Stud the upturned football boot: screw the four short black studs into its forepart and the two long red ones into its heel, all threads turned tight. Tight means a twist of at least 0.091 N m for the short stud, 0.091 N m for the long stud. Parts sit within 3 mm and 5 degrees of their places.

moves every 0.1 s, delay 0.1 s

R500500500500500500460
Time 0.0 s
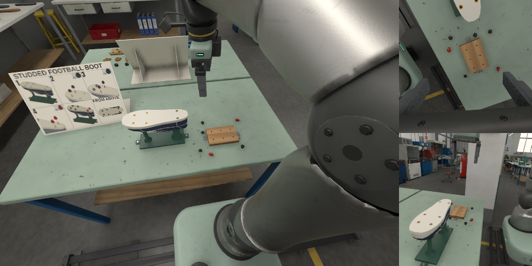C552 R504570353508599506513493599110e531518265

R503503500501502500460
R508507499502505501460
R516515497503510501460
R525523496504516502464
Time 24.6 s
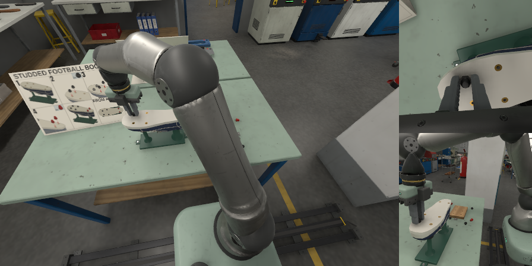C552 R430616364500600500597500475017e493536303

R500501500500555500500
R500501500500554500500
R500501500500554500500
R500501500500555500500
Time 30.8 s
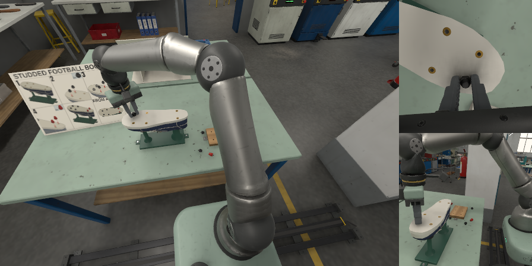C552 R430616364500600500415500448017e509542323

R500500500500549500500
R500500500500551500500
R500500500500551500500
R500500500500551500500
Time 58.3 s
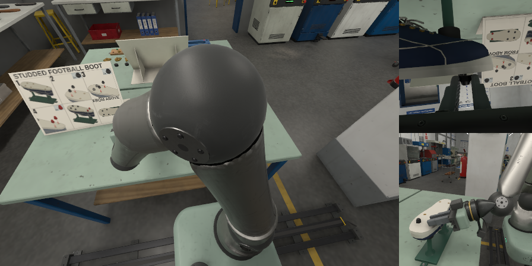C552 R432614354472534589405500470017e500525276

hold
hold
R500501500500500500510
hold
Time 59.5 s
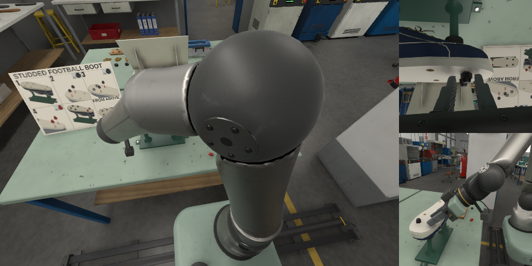C552 R432614353479572566406503467027e510522276

R500501500478496490500e501504521
R499503498475494489500
R501503500473492488500
R499504498474488488500
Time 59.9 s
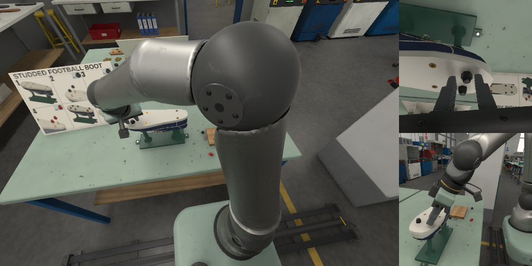C552 R432614353489593535410505458027e508524287

R500504499476485488500
R500504499480482490500
R500504500485481493500
R501503500491484496500
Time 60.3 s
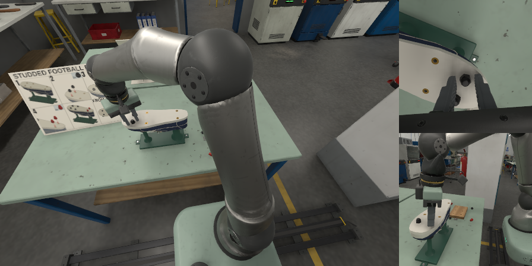C552 R432615353498600504424501435027e503530301

R501502500496487498500
hold
R500500500500498500500
hold
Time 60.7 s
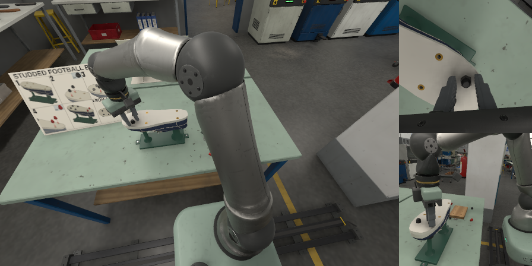C552 R432616353500600500432500426027e503532303

hold
R500500500500500500473
hold
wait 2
R500500500500505500500
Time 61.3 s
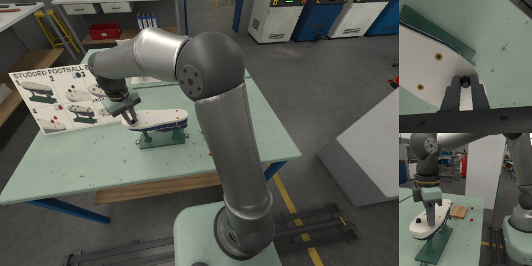C552 R432616353500600500433500426015e503532303

R500500500500516500500
R500500500500530500500
R500500500500543500500
R500500500500551500500
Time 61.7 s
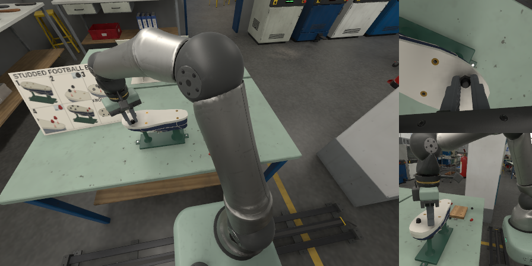C552 R432616353500600500412499452015e502531301

R500500501500554500500
R500500501500555500500
R500500501500555500500
R500500500500555499500
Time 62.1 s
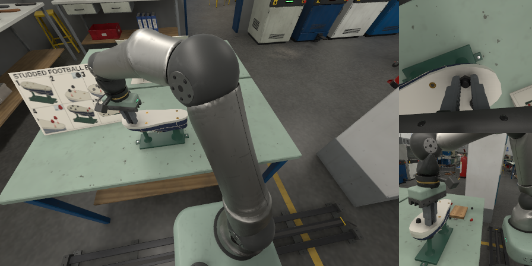C552 R432616353499600500405499532015e500531298

R500500500500554499500
R501500500500554500500
R501500500500555500500
R501500500500555500500
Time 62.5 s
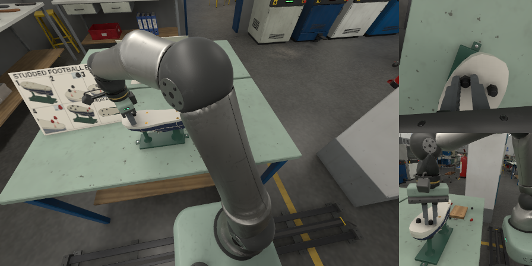C552 R432616353500600500460500592015e497531296

R501500500500555499500
R501500500500555499500
R501500500500554500500
R501500500500554500500e492500492
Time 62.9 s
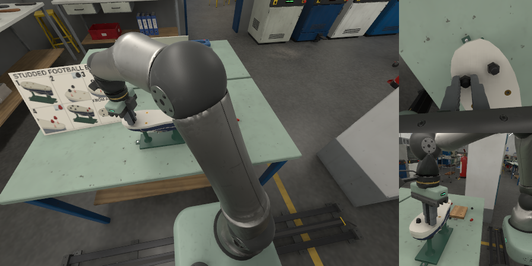C552 R432616353500600500541500591015e495531293

R501500500500555500500
R501500500500555500500
R501500500500555500500
R501500500500555500500
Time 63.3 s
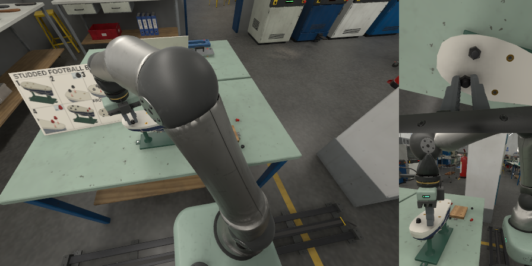C552 R432616353500600500595500531015e492531290

R500500500499555500500
R500500500500554500500
R500500500500554500500e491503491
R500500500500555500500
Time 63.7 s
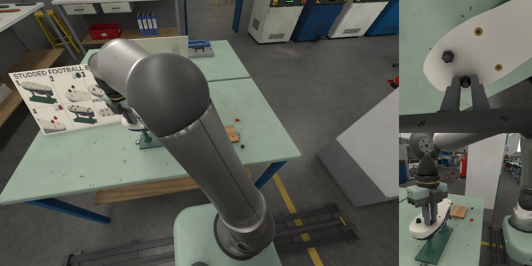C552 R432616353500600500587500451015e488532287

R500501500500555500500
R500501500500554500500
R500501500500554500500
R500501500500555500500
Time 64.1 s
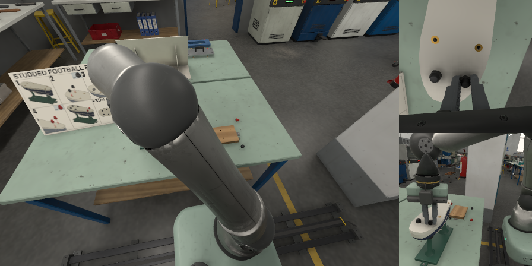C552 R432616353500600500522500402015e485533284

R500501500500555500500
R500501500500550500500e488505490
R500501500500540499500
R500500500500527499500
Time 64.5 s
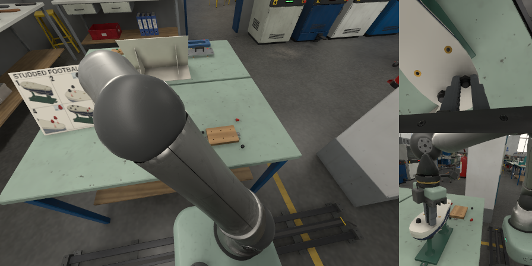C552 R432616353499600500447500415015e480535280

R500500500500513500500
hold
hold
R500500500500500500510
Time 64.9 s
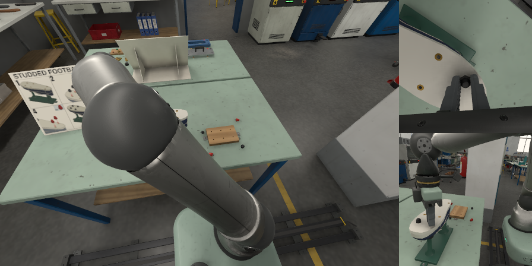C552 R432616353500600500433500426015e480535279

hold
R500500500500499500500
R500500500500489500500
R500500500500477500500
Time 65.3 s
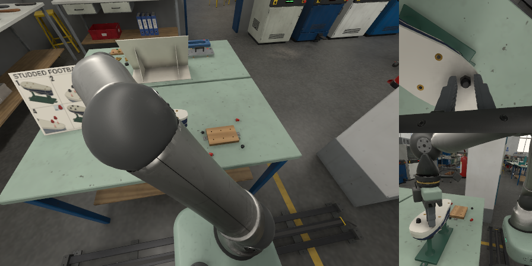C552 R432616353500600500438500422025e480535280

R500500500500463500500
R500500500500452500500
R500500500500447500500
R500500500500445500500
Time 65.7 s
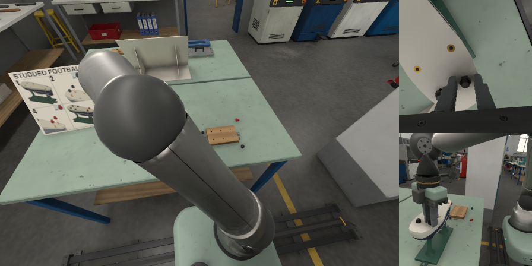C552 R432616353500600500490500401025e484533283

R500500500500445500500
R500500500500446500500
R500500500500446500500
R500500500500445500500
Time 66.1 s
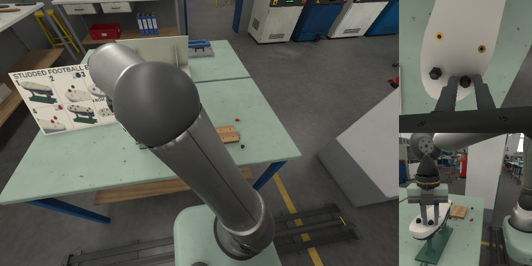C552 R432616353500600500567500426025e488532287

R500500500499445500500
R500500500499446500500e504499506
R500500501500446500500
R500500500500445500500
